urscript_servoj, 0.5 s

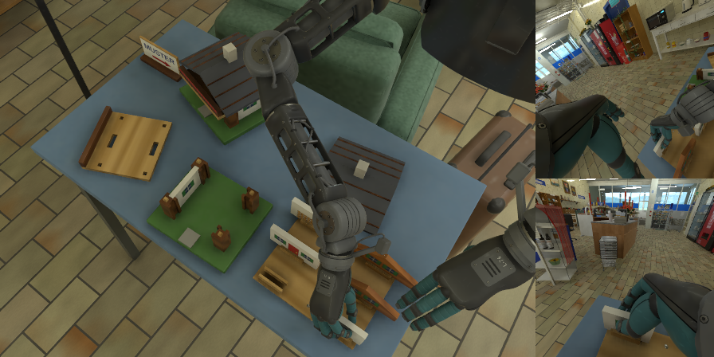R joints 69 27 -86 87 43 -44 85, 627 29 55, 0 50 -87, 100 -1 0, 11, tips 15 33 125, 21 59 126, 4 60 126, -12 61 122. L joints 68 33 -43 104 59 -90 28, 577 103 307, 3 -8 -100, -90 44 -6, 96, tips 15 12 123, 21 -106 124, 4 -106 125, -13 -107 122. Torso joints 327. Base. Camera 878 12 960, -41 -28 -87, -58 82 1
servoj([1.2012, 0.4687, -1.4991, 1.5132, 0.7533, -0.7747, 1.4790]) # right
rq_move(226) # right
set_thumb([0.015, 0.033, 0.125]) # right
set_index([0.021, 0.059, 0.126]) # right
set_middle([0.004, 0.060, 0.126]) # right
set_ring([-0.012, 0.061, 0.122]) # right
servoj([1.1900, 0.5771, -0.7544, 1.8111, 1.0357, -1.5654, 0.4876]) # left
rq_move(0) # left
set_thumb([0.015, 0.012, 0.123]) # left
set_index([0.021, -0.106, 0.124]) # left
set_middle([0.004, -0.106, 0.125]) # left
set_ring([-0.013, -0.107, 0.122]) # left
set_torso([0.327])
set_base([0.000, 0.000, 0.0000])

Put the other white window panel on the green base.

servoj([1.2018, 0.4661, -1.5177, 1.5046, 0.7449, -0.7581, 1.4928]) # right
rq_move(255) # right
set_thumb([0.015, 0.039, 0.123]) # right
set_index([0.021, 0.052, 0.125]) # right
set_middle([0.004, 0.057, 0.125]) # right
set_ring([-0.012, 0.053, 0.122]) # right
servoj([1.1894, 0.5773, -0.7543, 1.8120, 1.0357, -1.5652, 0.4881]) # left
